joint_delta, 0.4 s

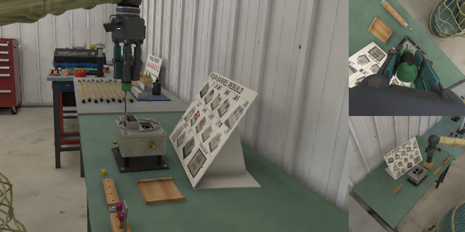R joints 102 29 98 104 -76 -101 -160, 675 1 286, 0 0 -100, -83 56 0, 30. Torso joints 587. Base. Camera 1010 -857 413, -21 94 -26, 97 24 6

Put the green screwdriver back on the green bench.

R497501495504497507502470 B500500500
